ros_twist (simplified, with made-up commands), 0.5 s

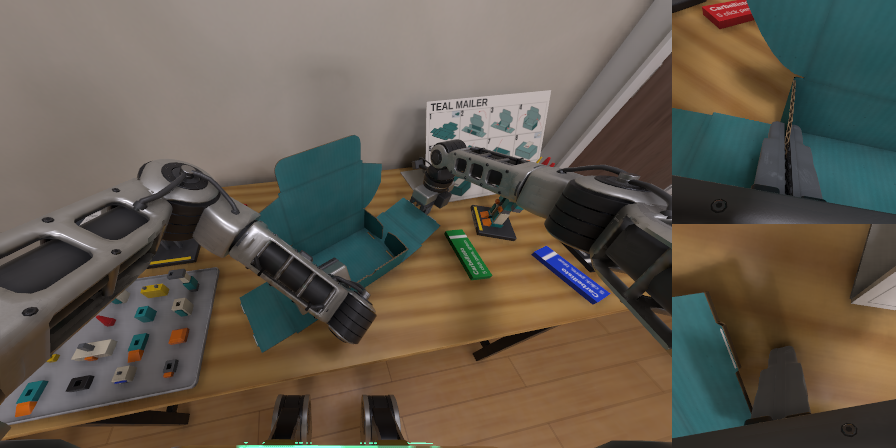R 584 -257 776, 0 0 -100, 57 -82 0, 0. L 391 78 813, 72 48 -51, 56 -83 1, 2. Base. Head 0 48. Camera 118 0 1262, 67 0 -74, 0 -100 0

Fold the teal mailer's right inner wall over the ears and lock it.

right_twist: {linear: {x: 0.007, y: 0.037, z: 0.018}, angular: {x: 0.00, y: 0.00, z: -0.02}}
right_gripper: {position: 0.000}
left_twist: {linear: {x: 0.000, y: 0.000, z: 0.000}, angular: {x: 0.00, y: 0.00, z: 0.00}}
left_gripper: {position: 0.000}
cmd_vel: {linear: {x: 0.000, y: 0.000}, angular: {z: 0.000}}
head: {pan: 0.00, tilt: 0.00}
